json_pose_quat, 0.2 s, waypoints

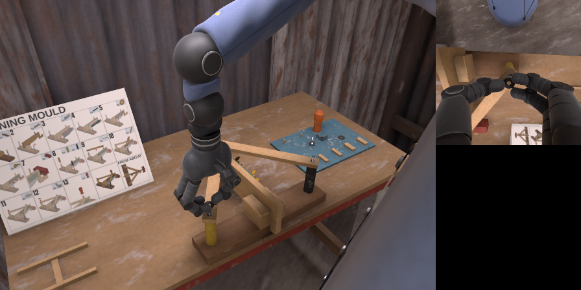R 579 -76 975, 0 0 -100, 11 99 0, 10, tips 0 -18 159, 15 15 160, -15 15 160. Base. Camera 58 247 1593, 67 -45 -59, -58 -82 -3
{"arm": {"position": [0.579, -0.076, 0.975], "rotation": [0.001, 0.054, 0.999, 0.001], "gripper": 0.010, "thumb": [0.000, -0.018, 0.159], "index": [0.015, 0.015, 0.160], "middle": [-0.015, 0.015, 0.160]}, "base": [0.000, 0.000, 0.000]}

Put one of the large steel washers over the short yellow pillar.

{"arm": {"position": [0.575, -0.073, 0.968], "rotation": [0.003, 0.054, 0.999, -0.002], "gripper": 0.000, "thumb": [0.000, -0.016, 0.157], "index": [0.015, 0.013, 0.160], "middle": [-0.015, 0.012, 0.159]}}
